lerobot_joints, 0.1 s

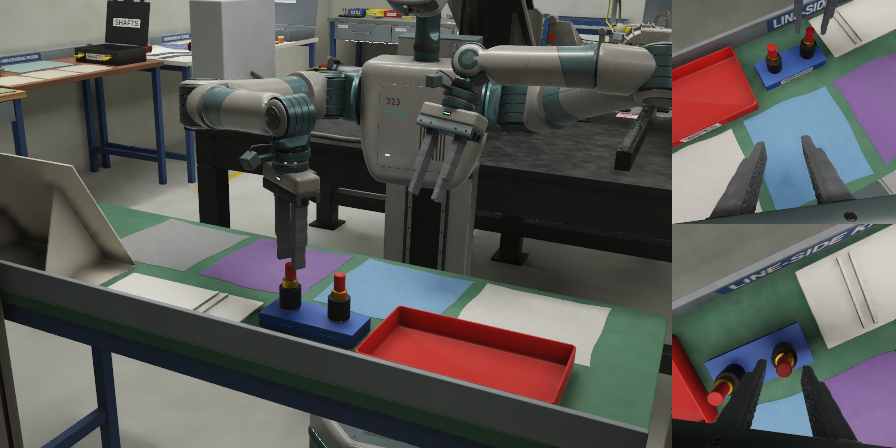R joints 95 22 -87 81 -86 95 -81, 682 -98 132, 0 0 -100, -64 -77 0, 45. L joints 114 41 -90 137 -91 77 -107, 485 104 222, 38 -22 -90, -44 -90 3, 45. Torso joints 624. Base. Camera 1837 370 645, -89 -30 -34, -32 95 1
{"right_j1.pos": 95.3, "right_j2.pos": 21.9, "right_j3.pos": -87.2, "right_j4.pos": 80.9, "right_j5.pos": -86.1, "right_j6.pos": 95.4, "right_j7.pos": -80.8, "right_grip.pos": 35, "left_j1.pos": 114.2, "left_j2.pos": 41.4, "left_j3.pos": -90.5, "left_j4.pos": 137.3, "left_j5.pos": -90.6, "left_j6.pos": 77.0, "left_j7.pos": -107.3, "left_grip.pos": 36, "t1.pos": 623.6, "forward.pos": 0.0, "left.pos": 0.0, "turn_left.pos": 0.0}

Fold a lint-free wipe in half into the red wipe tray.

{"right_j1.pos": 97.1, "right_j2.pos": 21.8, "right_j3.pos": -86.3, "right_j4.pos": 81.7, "right_j5.pos": -84.5, "right_j6.pos": 97.1, "right_j7.pos": -78.9, "right_grip.pos": 35, "left_j1.pos": 113.9, "left_j2.pos": 44.0, "left_j3.pos": -91.1, "left_j4.pos": 136.8, "left_j5.pos": -89.5, "left_j6.pos": 78.4, "left_j7.pos": -103.1, "left_grip.pos": 36, "t1.pos": 623.6, "forward.pos": 0.0, "left.pos": 0.0, "turn_left.pos": 0.0}
